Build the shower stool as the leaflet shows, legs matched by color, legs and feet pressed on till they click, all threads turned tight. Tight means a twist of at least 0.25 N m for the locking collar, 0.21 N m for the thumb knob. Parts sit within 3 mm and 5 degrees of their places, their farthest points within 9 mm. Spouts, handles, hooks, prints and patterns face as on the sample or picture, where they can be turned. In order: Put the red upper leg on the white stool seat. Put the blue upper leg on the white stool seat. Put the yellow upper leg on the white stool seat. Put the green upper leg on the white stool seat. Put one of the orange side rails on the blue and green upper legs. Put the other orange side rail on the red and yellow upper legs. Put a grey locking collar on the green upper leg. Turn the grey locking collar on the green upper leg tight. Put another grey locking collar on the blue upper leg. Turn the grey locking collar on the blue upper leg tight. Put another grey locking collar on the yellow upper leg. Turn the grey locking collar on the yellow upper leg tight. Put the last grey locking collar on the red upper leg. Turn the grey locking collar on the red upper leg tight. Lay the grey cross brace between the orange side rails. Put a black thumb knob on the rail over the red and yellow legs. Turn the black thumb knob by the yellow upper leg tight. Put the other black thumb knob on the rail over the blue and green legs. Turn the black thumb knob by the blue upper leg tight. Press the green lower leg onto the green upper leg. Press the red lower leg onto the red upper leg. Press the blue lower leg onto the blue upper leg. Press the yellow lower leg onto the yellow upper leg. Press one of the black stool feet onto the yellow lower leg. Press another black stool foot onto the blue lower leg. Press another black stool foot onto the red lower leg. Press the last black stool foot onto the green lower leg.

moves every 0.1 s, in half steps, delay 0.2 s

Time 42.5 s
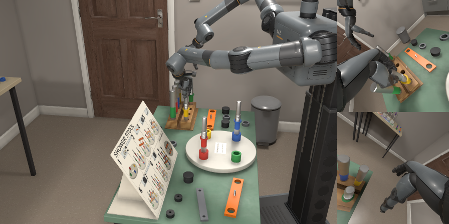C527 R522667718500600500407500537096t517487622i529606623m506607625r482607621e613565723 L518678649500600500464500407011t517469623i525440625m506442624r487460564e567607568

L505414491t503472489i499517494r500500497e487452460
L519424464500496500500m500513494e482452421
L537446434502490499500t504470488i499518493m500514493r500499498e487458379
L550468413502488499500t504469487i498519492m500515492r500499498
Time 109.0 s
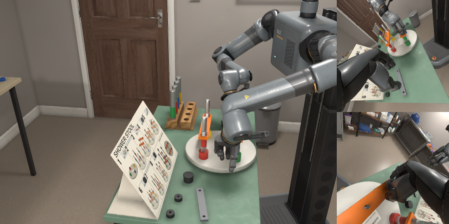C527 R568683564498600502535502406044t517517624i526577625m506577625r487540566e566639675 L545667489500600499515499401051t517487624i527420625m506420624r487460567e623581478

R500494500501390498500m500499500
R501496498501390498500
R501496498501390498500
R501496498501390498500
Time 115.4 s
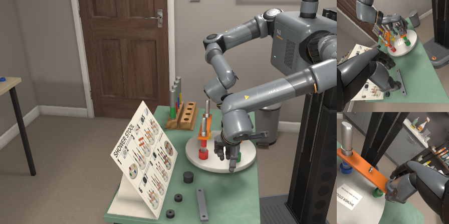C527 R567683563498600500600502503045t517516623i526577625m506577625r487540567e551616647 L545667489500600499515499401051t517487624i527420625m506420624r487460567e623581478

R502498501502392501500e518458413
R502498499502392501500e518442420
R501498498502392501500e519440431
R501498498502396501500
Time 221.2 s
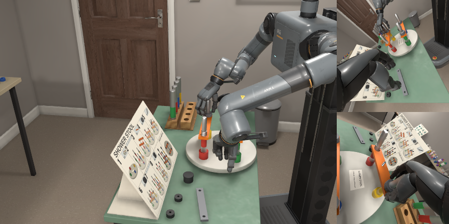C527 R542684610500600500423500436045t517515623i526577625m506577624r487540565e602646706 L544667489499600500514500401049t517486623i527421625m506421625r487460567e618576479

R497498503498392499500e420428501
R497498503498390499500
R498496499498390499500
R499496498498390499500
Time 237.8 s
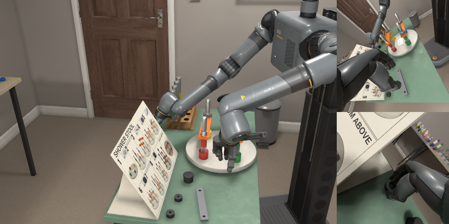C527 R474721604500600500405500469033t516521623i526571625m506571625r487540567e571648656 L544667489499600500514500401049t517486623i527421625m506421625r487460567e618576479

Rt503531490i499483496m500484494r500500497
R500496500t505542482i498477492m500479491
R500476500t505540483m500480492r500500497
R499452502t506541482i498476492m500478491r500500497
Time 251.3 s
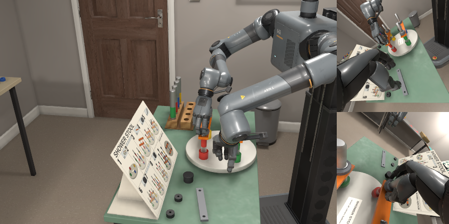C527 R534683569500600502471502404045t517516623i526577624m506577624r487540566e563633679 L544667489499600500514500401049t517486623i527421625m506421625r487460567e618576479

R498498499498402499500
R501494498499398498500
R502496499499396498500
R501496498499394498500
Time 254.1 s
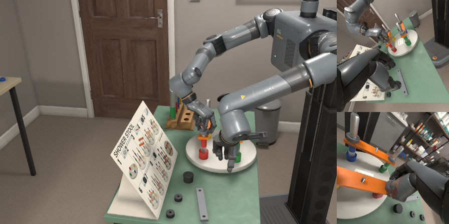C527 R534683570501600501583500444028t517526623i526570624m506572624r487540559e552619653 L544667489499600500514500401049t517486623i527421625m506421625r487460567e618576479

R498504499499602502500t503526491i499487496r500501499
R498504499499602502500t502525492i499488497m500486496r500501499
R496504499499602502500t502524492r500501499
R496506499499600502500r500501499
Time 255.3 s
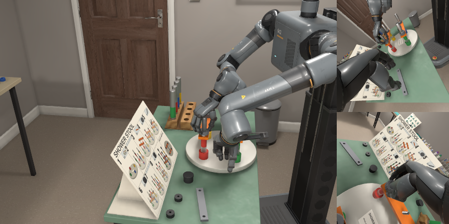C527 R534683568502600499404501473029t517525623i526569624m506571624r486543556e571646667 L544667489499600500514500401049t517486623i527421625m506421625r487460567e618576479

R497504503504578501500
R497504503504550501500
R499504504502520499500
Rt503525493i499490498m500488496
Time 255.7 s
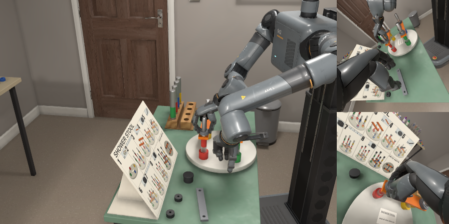C527 R534683568500600499406501535029t516525623i526569624m506571624r486543556e578652648 L544667489499600500514500401049t517486623i527421625m506421625r487460567e618576479

R499504504
R499500502500500500500t502521494i499491498m500490497
Rt501509498i500496499m500496499
R499502504502498501500t500500499i500501500m500501500
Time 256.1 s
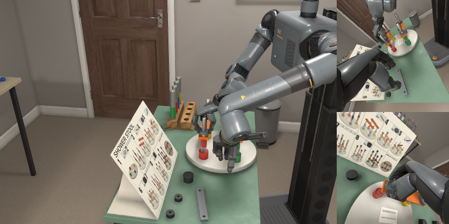C527 R534683568501600499408501539029t517524623i526569624m506571624r486543556e579652645 L544667489499600500514500401049t517486623i527421625m506421625r487460567e618576479

Rt500499500
R499502504502498499500t500499500i500502500m500502500
R499500502502476499500t500499500i500503500m500502500
R501500502500446500500t500497500i500505500m500505500r500500501
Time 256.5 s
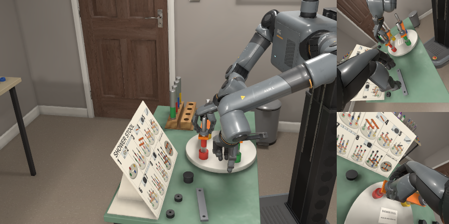C527 R533683568500600499408500539033t517522623i526570624m506572625r486543556e579652645 L544667489499600500514500401049t517486623i527421625m506421625r487460567e618576479

R501500502498420499500t499494500i500505500r500499505e474488584
R501498502498404499500t499494500r500497506
R501498502500396500500t500497500r500498507
R503498503500394500500t500500501i500501500r500499505e470456591
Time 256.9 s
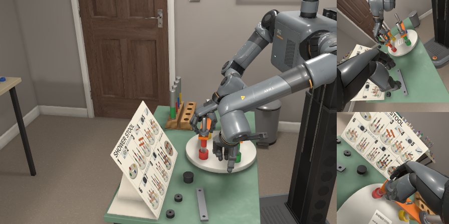C527 R534683568501600500400501495043t517517623i526576625m506577625r487542559e575651655 L544667489499600500514500401049t517486623i527421625m506421625r487460567e618576479

R504498501498394499500t500501500r500500504
R502498501498394499500
R499498502499394498500t500501500
R499496502497396497500
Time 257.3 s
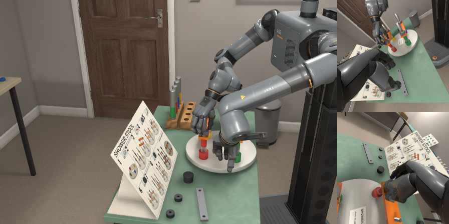C527 R534683569500600501432501426045t517516624i526577625m506577625r487540566e569642674 L544667489499600500514500401049t517486623i527421625m506421625r487460567e618576479

R499496502496398499500
R498498501498402499500
R498498501499402498500
R498496499499398498500
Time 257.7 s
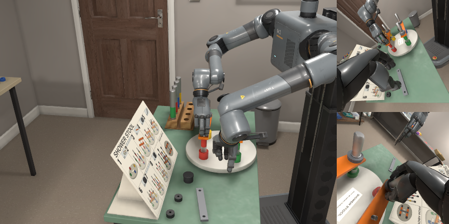C527 R534683570500600501502501400044t517516624i526577625m506577625r487540567e559626679 L544667489499600500514500401049t517486623i527421625m506421625r487460567e618576479

R501496498498396499500
R501496496498394499500
R501498498499394498500
R501498498501394498500
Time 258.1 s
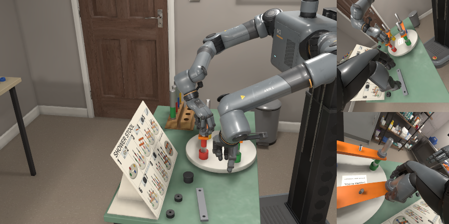C527 R533683570500600500570500429044t517516624i526577625m506577625r487540567e553620666 L544667489499600500514500401049t517486623i527421625m506421625r487460567e618576479

R501498498500394500500
R501498496500394500500
R501498498502402501500e520470400
R501498498502416501500e518464422
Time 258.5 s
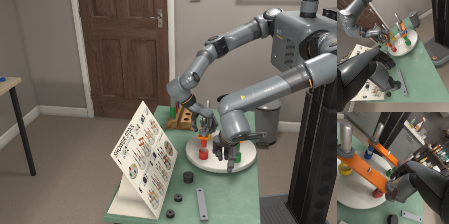C527 R533683570501600499600499499044t517516624i526577625m506577625r487540567e553617642 L544667489499600500514500401049t517486623i527421625m506421625r487460567e618576479

R501498498500444500500
R500498500500476500500
hold
hold
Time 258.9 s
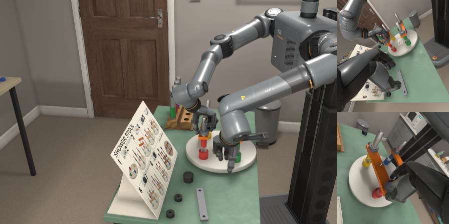C527 R533683569501600500587499549044t517516624i526577625m506577625r487540567e556611626 L544667489499600500514500401049t517486623i527421625m506421625r487460567e619577479

Rt500501500
R501502498502502501500t500506500i499494500m500494500
R501502498500508500500t500510500i499489500m500489500
R502502499500514500500t501512498i500495499m500495499r500500499
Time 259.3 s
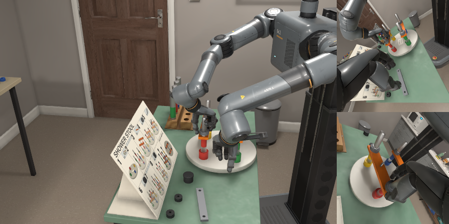C527 R533683569501600500587499549044t517517624i526577625m506577625r487540567e556611625 L544667489499600500514500401049t517486623i527421625m506421625r487460567e619577479

R500502500500520500500t502526492i499489497m500489496r500500497
R500502500500534500500t505539483i499482494m500481492
R502502501500554500500t503530489i499485496m500485494r500500497
R502502501500574500500t503526491i499487497m500486495r500500497
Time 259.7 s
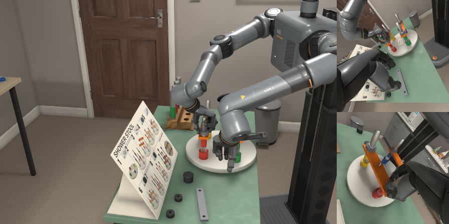C527 R533683569501600500593499538029t517526623i526571624m506572624r487540565e556612626 L544667489499600500514500401049t517486623i527421625m506421625r487460567e618577479

R504502501500590500500t503528490i499486496m500485494r500500497
R504502501500598500500t504530488i499485496m500484494r500500497
R502502501500600500500t504532488i499484496m500483494r500500497
R502502499500600500500t503527490i499487497m500486495
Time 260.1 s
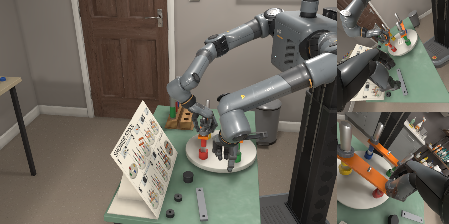C527 R533684570500600501598500480029t516526623i526570624m506572624r487540561e552615641 L544667489499600500514500401049t517486623i527421625m506421625r487460567e618577479

R502502499500598500500t504529489i499485496m500484494r500501498
R501502498499600502500
R499502498499600502500i499486496m500485495r500501499
R499502498500600500500t503528490r500501499
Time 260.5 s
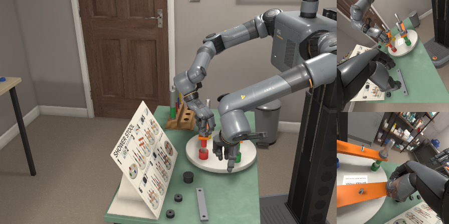C527 R534684570501600501559500419029t517526623i526570624m506572624r487541558e552620664 L544667489499600500514500401049t517486623i527421625m506421625r487460567e618577479

R499502496500600500500
R499502496500600500500
R499504496500600500500t503528490i499487497m500487495r500501499
R497504495500600500500
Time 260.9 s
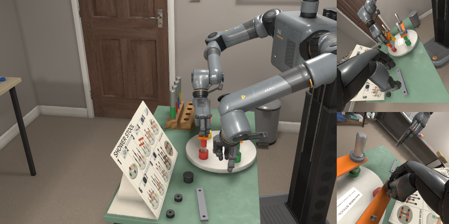C527 R535684569501600501488501401029t517525623i526570624m506571624r487542557e557622678 L544667489499600500514500401049t517486623i527421625m506421625r487460567e619577479

R497504497501600502500
R497506497501600502500
R495506496502602501500t503527491i499488497m500487496
R494504498502602499500
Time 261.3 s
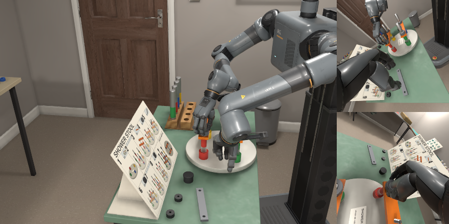C527 R535684568501600499424500435029t517525623i526570624m506571624r486543556e565638676 L544667489499600500514500401049t517486623i527421625m506421625r487460567e619577479

R494506498504602499500
R494506498504594499500t504527491i499489497
R496506501504580501500m500488496
R498506501504554501500
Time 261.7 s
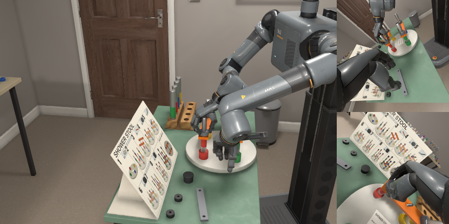C527 R534684567501600499400501504029t516525623i526569624m506571624r486543556e573649659 L544667489499600500514500401049t517486623i527421625m506421625r487460567e619577479

R498506501502526499500
hold
hold
R498500499500500500500t505525492i499490498
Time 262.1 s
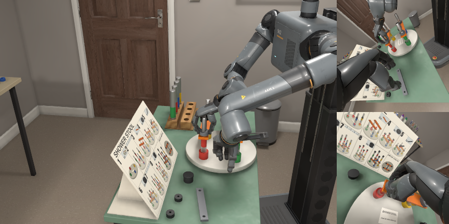C527 R534684567500600499407500536029t515525623i526569624m506571624r486543556e577652647 L544667489499600500514500401049t517486623i527421625m506421625r487460567e619577479

R498502501502500499500t502513497i500495499m500494498
Rt500499500i500500499m500499500
Ri500501500m500501500
R499502502502494499500t500499500i500502500m500502500
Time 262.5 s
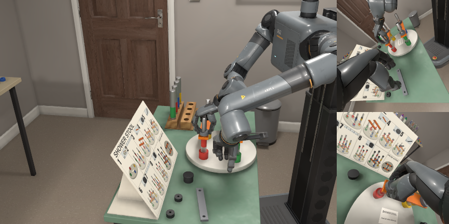C527 R534684567500600499407500536030t515524623i526569624m506571624r486543556e577652647 L544667489499600500514500401049t517486623i527421625m506421625r487460567e619577479

R502502501502470499500i500503501m500503500
R501502502502440499500t500498500i500504500m500504500
R501500504500418500500t501493500i500505500m500505500r500498504e472482586
R501500504498404499500t501493500m500503500r500499505
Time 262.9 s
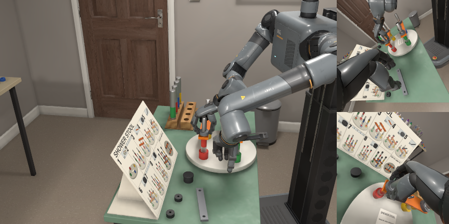C527 R534684567500600500402500521035t516521623i526572624m506574624r486543556e576651649 L544667489499600500514500401049t517486623i527421625m506421625r487460567e619577479

R503500503499396498500t501496500m500500501r500499505
R503498503501394498500t501500500r500499506e470452585
R501498502500396500500r500499505
R501498502498396499500i500501501r500499504
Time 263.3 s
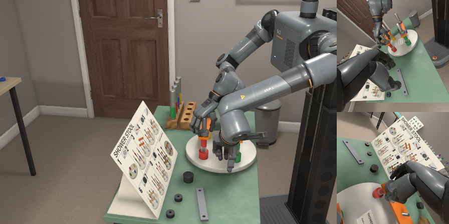C527 R534684568501600500413501451045t517515623i526576624m506577625r487541561e570646668 L544667490499600500514500401049t517486623i527421625m506421625r487460567e619577479

R501500502499400498500
R499498504499400498500t500501500
R497498503499404498500
R496498501498410499500
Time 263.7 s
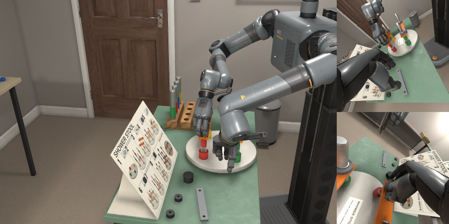C527 R535684569500600501471501404045t517516623i526577625m506577625r487540566e562632679 L544667489499600500514500401049t517486623i527421625m506421625r487460567e619577479

R496498501498410499500
R498496501499404498500
R500496500499400498500
R501496498499396498500
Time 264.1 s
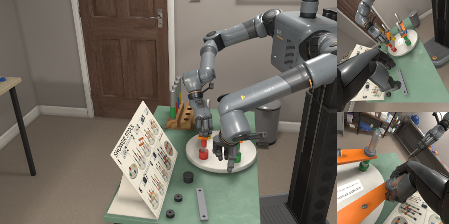C527 R534684570499600501538501408044t517516623i526577625m506577625r487540566e554620674 L544667489499600500514500401049t517486623i527421625m506421625r487460567e619577479

R501498498501396498500
R501498498501396498500
R501498498501396498500
R501498498502396501500e517472384
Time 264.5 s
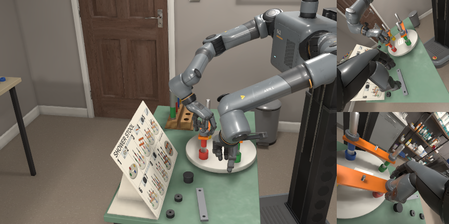C527 R533684570500600500592500460044t517516623i526577625m506577625r487540566e551618654 L544667489499600500514500401049t517486623i527421625m506421625r487460567e619577479

R501498498502402501500
R501498498500414500500
R501498498500438500500
R500498500502470501500
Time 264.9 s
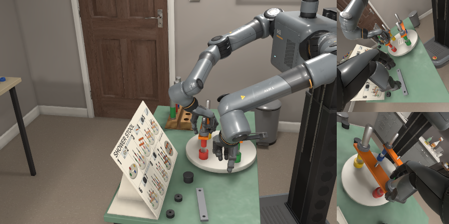C527 R533684569501600499595500531044t517517623i526577625m506577625r487540566e555614631 L544667489499600500514500401049t517486623i527421625m506421625r487460567e619577479

hold
hold
hold
R502500501500504500500t500505500i499494499m500494499
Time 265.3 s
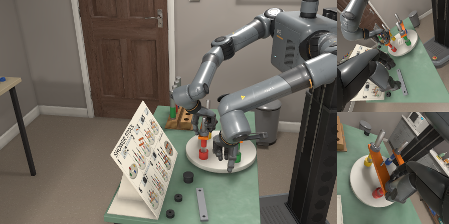C527 R533684569501600500587499550044t517517623i526577625m506577625r487540566e557613625 L544667489499600500514500401049t517486623i527421625m506421625r487460567e619577479

R502500501500508500500t500510500
R500500500500514500500i500495500m500495500
R499500502500518500500t500503500i500496500m500501500
R499500502500532500500t500505499i500497500m500496499
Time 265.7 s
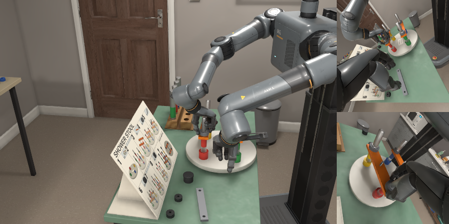C527 R533684569501600500589499546033t517523623i526572624m506573624r487540566e557613625 L544667489499600500514500401049t517486623i527421625m506421625r487460567e619577479

R502502501500552500500t502523493i499490497m500487495r500501498
R502502501500572500500t504537485i499483494m500480492r500500497
R501502502500588500500t504535486i499483495m500481493r500500497
R502502501500596500500t503528490i499487497m500484495r500500497
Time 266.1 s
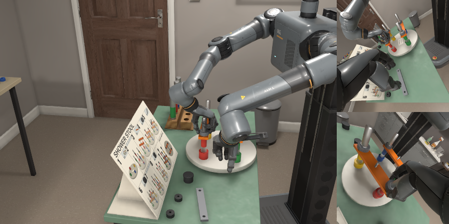C527 R533684569500600500599500517029t517525623i526570624m506572624r487541565e555615631 L544667489499600500514500401049t517486623i527421625m506421625r487460567e618577479

R502502501500600500500t504529489i499486496m500483494r500500497
R502502501500600500500t504531488i499484496m500482494r500500497
R502502501500598500500t504533487m500481493r500500497
R501502498500600500500t504532487
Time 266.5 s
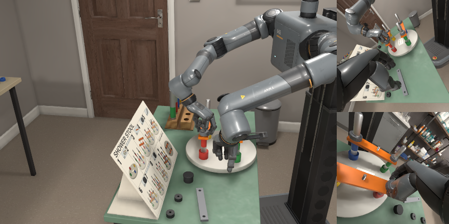C527 R534684570500600501585500447028t517526623i526570624m506572624r487540561e553621652 L544667489499600500514500401049t517486623i527421625m506421625r487460567e618577479

R501502498500600500500t504531488i499485496m500482494r500501498
R501504498500600500500t503529489m500483494r500501498
R499504498500598500500t503528490i499486497
R499502498500598500500t503527490m500484494r500501499
